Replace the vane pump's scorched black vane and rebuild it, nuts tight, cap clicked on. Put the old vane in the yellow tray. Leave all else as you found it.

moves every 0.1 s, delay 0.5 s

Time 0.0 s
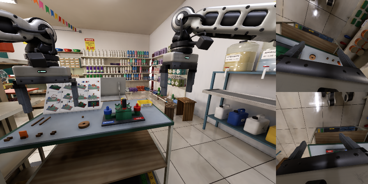C514 R534520330500600500409500458110e586488285 L431531319500600500409500458110e418491250 E475513

hold
R500498500 L500498500
R500493500e500493500 L500493500e500493500
R500486500e500486500 L500486500e500486500
R500480500e500480500 L500480500e500480500
R500476500e499478500 L500476500e501479500
R500474500e498477500 L500474500e502478501
R500477500e499478500 L500477500e501479500
R500480500e500479500 L500479500e500479500
R500480500e500479500 L500480500e500479500
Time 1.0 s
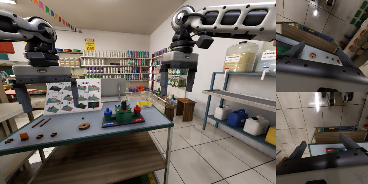C514 R534520330500600500409500458110e586488285 L431530319500600500409500458110e418491250 E475513

R500479500e500479500 L500480500e500479500
R500479500e500479500 L500480500e500479500
R500479500e500479500 L500478500e500479500
R500480500e500479500 L500479500e500479500
R500480500e501480500 L500480500e499479500
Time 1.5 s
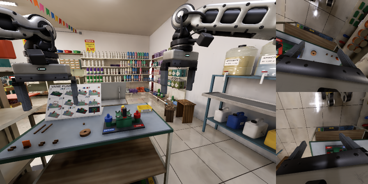C514 R534519330500600500409500458110e585487285 L431529319500600500409500458110e419491250 E475513

R500479500e500479500 L500480500e500479500
R500479500e500479500 L500479500e500479500
R500483500e501480500 L500482500e499479500
R500489500e503485501 L500489500e497483499
hold
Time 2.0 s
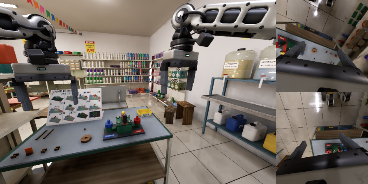C514 R534519330500600500409500458110e585489285 L431529319500600500409500458110e419492250 E475513

hold
hold
hold
hold
B500500495
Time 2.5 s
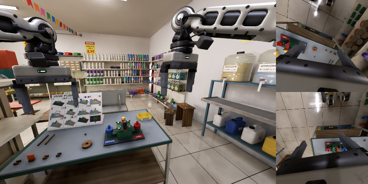C514 R534521330500600500409500458110e586489285 L431531319500600500409500458110e418492250 E475513

L500499500 B500500482
L501499500 B500500464
R502500500 L502499501 B500500448
B500500438
B500500435
B500500437
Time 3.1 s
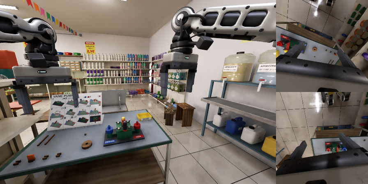C514 R534520330500600500409500458110e586488286 L431531319500600500409500458110e418491250 E475513

R500499499 L500500500 B500500445
B500500458
R499500500 B500500474
L498500499 B502500492
R498500500 B509500504
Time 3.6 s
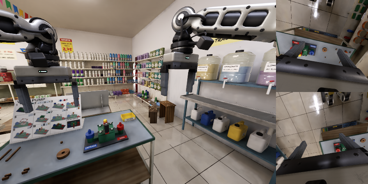C514 R534521330500600500409500458110e588488283 L432531319500600500409500458110e419491252 E475513

B520500512
B532501518
B543501523
L498501501 B552501527
B559501531
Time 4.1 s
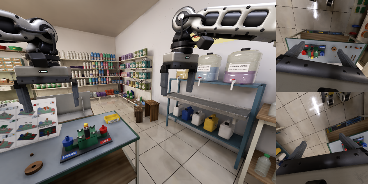C513 R534520330500600500409500458110e585488287 L431530319500600500409500458110e417491251 E475513

R499500502 B563502534
B566502536
R499500500 B566502536
B564502535
B560502532
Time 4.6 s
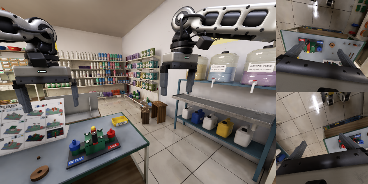C513 R534520330500600500409500458110e586488286 L431530319500600500409500458110e418491250 E475513

B553502529
B545502524
B535501519
B524500513
R502499498 L502499499 B512500507
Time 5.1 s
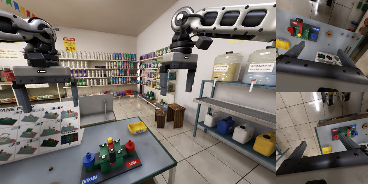C514 R534521330500600500409500458110e586488285 L431531319500600500409500458110e418491250 E475513

R502499498
hold
hold
hold
hold
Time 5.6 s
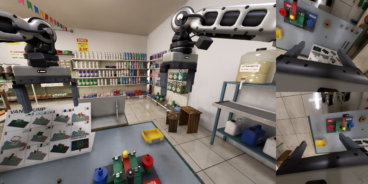C514 R534521330500600500409500458110e586488285 L431531319501600500409500458110e418491250 E475513

hold
hold
E509510
E530535
E557565
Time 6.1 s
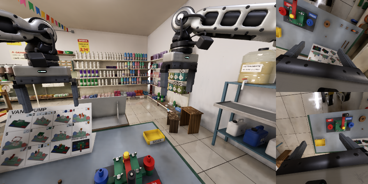C514 R534520330500600500409500458110e586488285 L431531319500600500409500458110e418491250 E475513

E575585
E575585
E555563
hold
hold
hold
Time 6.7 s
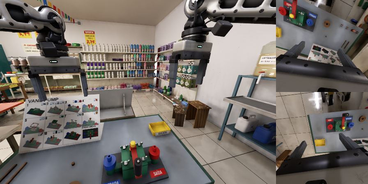C523 R548517324500600500404500471110e594484273 L445527328500600500404500471110e422487261 E484523

hold
hold
hold
hold
hold
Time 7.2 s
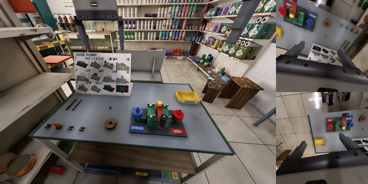C538 R569511312500600500400500494110e602478251 L470521339500600500400500494110e432481280 E497538

R502500499500502500500
R505500497500505501500
R509501495500507502500
R512502493500510503500
R514503491500513504500
R515504489499515504500e511507484
R516505487499517505500e511508483
R517507486498519506500e514512482
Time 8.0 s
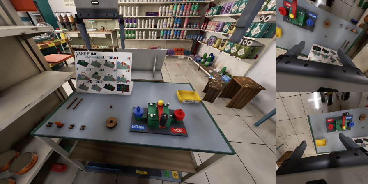C538 R571511310499600500400499501110e603479250 L470521339500600500400500495110e432481280 E497538

R518510485497521508500e517516482
R516512484496522509500e517519482
R514515484495523510500e518523482
R511517483494523511500
R507519484492523512500
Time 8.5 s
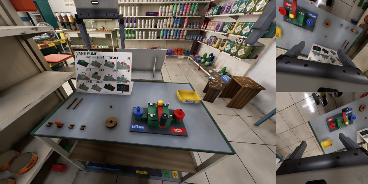C538 R580513304490599501405490530110e610484241 L470521339500600500400500495110e432481280 E497538

R502522485490522512500
R497523486488520512500
R492523487486519512500e514535497
R486523489484518512500e513538503
R482524492483517511500e511540509
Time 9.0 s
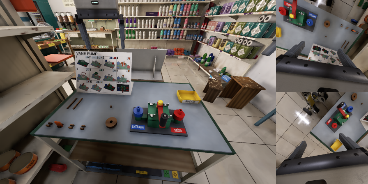C538 R586522296470595499429478567110e620498232 L470521339500600500400500495110e432481280 E497538

R478525496481517508500e509540515
R475523501479517505500e506535521
R477520507479519502500e504530525
R481517512480522499500e500527525
R481513516481523497500e498521527 Le500500500
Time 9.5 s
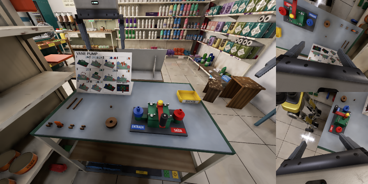C538 R582533290450586491459485590110e626513231 L470521339500600500400500495110e432481280 E497538

R479511518481522495500e497516529
R476509519481522492500e493509533 Le499499500
R475509518482522490500e492505533
R475507515484521488500e491500532
R475506514485520487500e489494531 Le500501500
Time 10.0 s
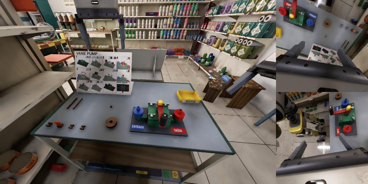C538 R571544293440578481493519598110e629530242 L470521339500600500400500495110e432481280 E497538

R476504513487520486500e488489529 Le501502500
R478503513489521485500e487486527 Le501501499
R480503511491521484500e486483525
R482502510493521483500e486479522
R484501510496521483500e486477519
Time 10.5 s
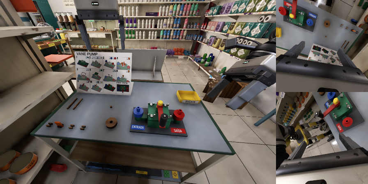C538 R556549302447582477539547579110e624535262 L470521339500600500400500495110e432481280 E497538

R487501510498520484500e486477516
R490500509499520485500e486476513
R493499509500520486500e487477510
R495499508502519487500e487478508
R497499508503518488500e488479506
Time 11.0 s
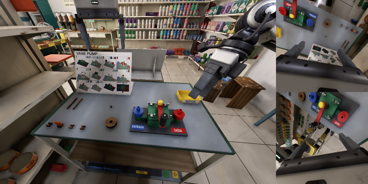C538 R546550308465592481578539549110e616525275 L470521339500600500400500495110e432481280 E497538

R499498507503516489500e489480504
R500498507503514490500e491482502
R501498506503513492500e492485501
R501498505503511494500e493487500
R501498504503508495500e495489499
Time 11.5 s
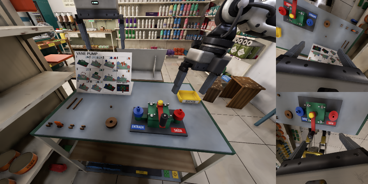C538 R542550313483598490596518520110e611515279 L470521339500600500400500495110e432481280 E497538

R501498503503506496500
R501499502
R501500501500501499500
R500500500
hold
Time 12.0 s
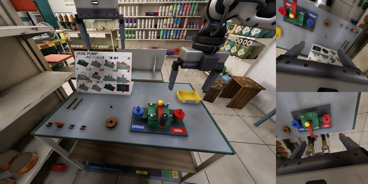C538 R543548316498600498600502496110e605505281 L470521339500600500400500495110e432481280 E497538

hold
R493506504 L494507495500491500500
R484513509500501500460 L486514490500480500500
R473522515500501500460 L477523485500469500500
R467529519501501501460 L472528482500462500460e462500485
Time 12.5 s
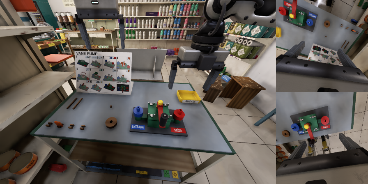C538 R543548317500600500600500493110e604504281 L470521339500600500400500495110e433481280 E497538

R468535518501501501476 L470531480500458500460e457507486
R473539515 L469531479500457500460e457513487
R484539509 L470531478500457500460e458517487
R493535505 L471530479500457500471e460519488
R498524501 L474527482500462500500e467517488
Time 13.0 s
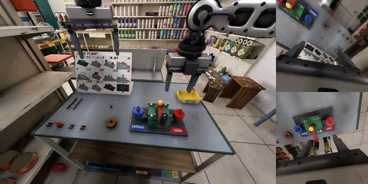C538 R533557322500600500600500491055e596505289 L462530334500600500411500455095e421480275 E497538

R500514500 L478522485500469500500e475515489
R500507500 L488513491500481500500e486510493
R500503500500500500460 L496504497
R501501500500500500460
R501500500500500500466
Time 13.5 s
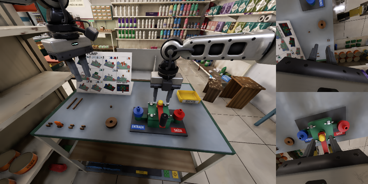C538 R525574327500600500600500491046e590510295 L448544323500600500461500408026e403487269 E497538

hold
R500500500
hold
hold
R500494500
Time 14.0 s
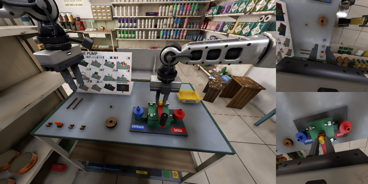C538 R525577327499600500600501491021e590512296 L443549320500600500483500401026e396491266 E497538

R500488500
R500483501
R501484503
R503492512
R504503522e494501504
R506519532e490508509
R507530538
R508538540 L500501500
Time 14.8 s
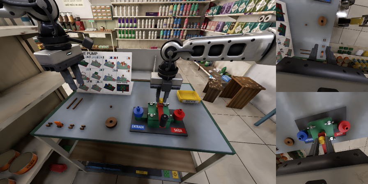C538 R525571327500600500600501491021e590510295 L443549320500600500483500401026e396491266 E497538

R507541538
R506546531
R504550522
R502548513
R501541506
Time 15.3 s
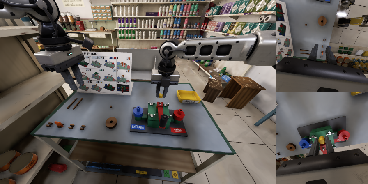C538 R528579342500600500600500491021e585516300 L443549320500600500483500401026e396491266 E497538

R500529502
R500517501
R500508500
R500504500500500500515
hold
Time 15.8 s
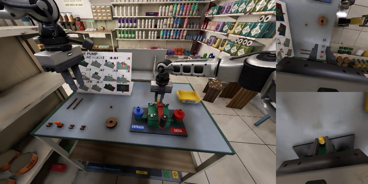C538 R530601354500600500600500491021e579528304 L443549320500600500483500401026e396491266 E497538

hold
hold
hold
hold
R500489500
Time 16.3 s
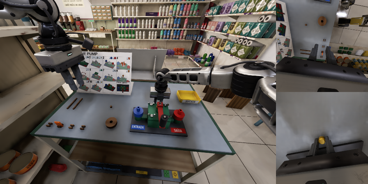C538 R530610354500600500600500491036e578533305 L443549320500600500483500401026e396491266 E497538

R500477499
R499463498
R499454495
R498450490e508471493
R497453482
R495460472
R494468464499500500506
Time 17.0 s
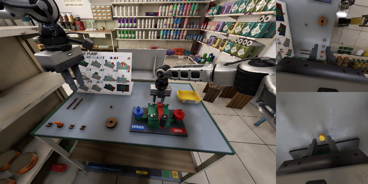C538 R530602354500600500600500491036e579528304 L443549320500600500483500401026e396491266 E497538

R492474460
R492478460
R493487466
R495498474
R497513485501500499500
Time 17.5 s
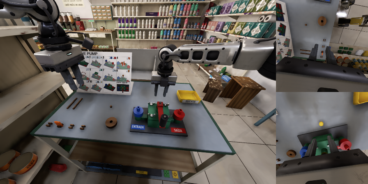C538 R528578342499600501600501491038e585515299 L443549320500600500483500401026e396491266 E497538

R499523495503500499500
R500522499504500500500
R500513500503500500500
R500507500
hold
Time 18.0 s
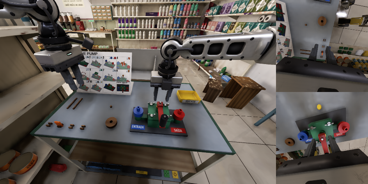C538 R525574327500600501600500491042e590511296 L443549320500600500483500401026e396491266 E497538

R500502501
R500500501501500500460
R500500500500500500460
R500500500500500500467
hold
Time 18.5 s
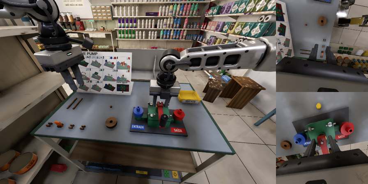C538 R525581327501600505600500491042e590513296 L443549320500600500483500401026e396491266 E497538

hold
hold
hold
hold
R500498500497500501500
R500495500494500501500e497497501
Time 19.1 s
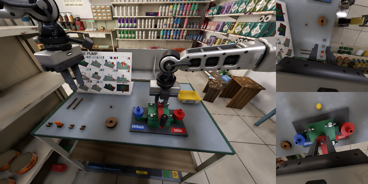C538 R525581327501600506600500491026e590513296 L443549320500600500483500401026e396491266 E497538

R500488500
R500481500498500500500
R500475500
R501473501
R509479505
R520489510
R533503516
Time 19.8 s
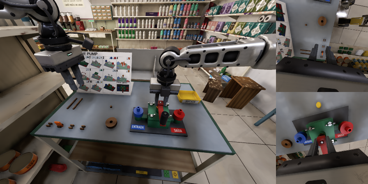C538 R525578327500600501600500491026e589512296 L443549320500600500483500401026e396491266 E497538

R542514521
R545521523
R545523524
R544524523
R544524522e511512494
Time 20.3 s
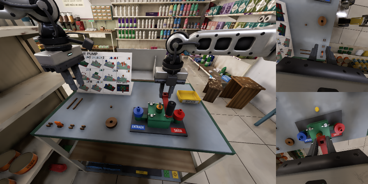C538 R531569330500600500600500491026e592509294 L443549320500600500483500401026e396491266 E497538

R542526522e508510495
R540530521
R534537517
R526543513
R516543508
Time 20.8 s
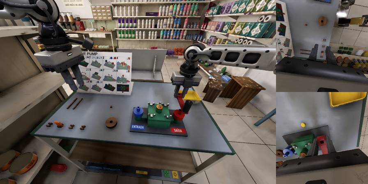C538 R557582343500600500600500491026e603519289 L443549320500600500483500401026e396491266 E497538

R508538504
R502526502
R500515500
R499506500
R499503500500500500516
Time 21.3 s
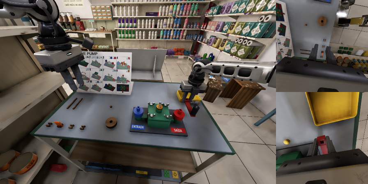C538 R572600351500600500600500491026e604526289 L443549320500600500483500401026e396491266 E497538

hold
hold
hold
hold
hold
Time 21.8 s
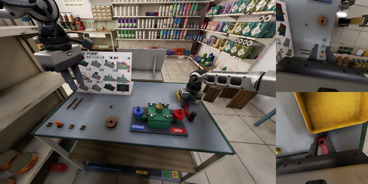C538 R574610352500600500600500491026e603531290 L443549320500600500483500401026e396491266 E497538

R500488500
R499474500
R495459499
R489452496500498500500
R476454493500490500500
R464463490499480500460e491480504
R454474488499472500460
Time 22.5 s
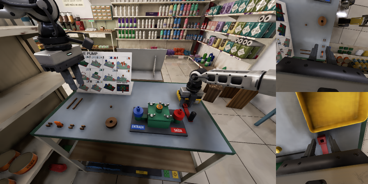C538 R573607352500600500600500491042e603531290 L443549320500600500483500401026e396491266 E497538

R449483486499467500460
R447491485500464500500
R449494486500465500500
R457497488500475500500
R468500491500486501500
